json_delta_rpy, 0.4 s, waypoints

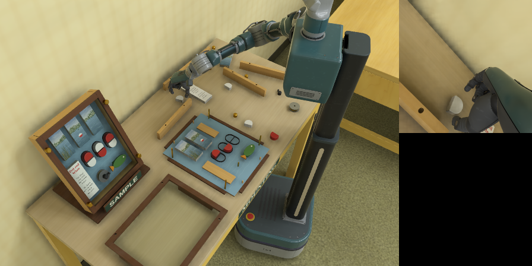R 561 -101 45, 0 0 -100, 100 -7 0, 35, tips 15 12 124, 15 81 126, 7 43 74, -10 41 66, -22 39 59. Base. Camera 133 1117 1326, 17 -61 -77, -97 -26 0

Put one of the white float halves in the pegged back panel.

{"arm": {"position": {"x": -0.6, "y": 0.5, "z": -2.4}, "rotation": {"roll": -0.4, "pitch": 0.0, "yaw": -0.1}, "thumb": {"thumb_x": -0.2, "thumb_y": -0.4, "thumb_z": 0.0}, "index": {"index_x": 0.0, "index_y": -0.1, "index_z": 0.0}, "middle": {"middle_x": 0.0, "middle_y": 0.4, "middle_z": -0.6}, "ring": {"ring_x": 0.0, "ring_y": -0.1, "ring_z": -0.4}, "little": {"little_x": 0.7, "little_y": 0.1, "little_z": -0.5}}}
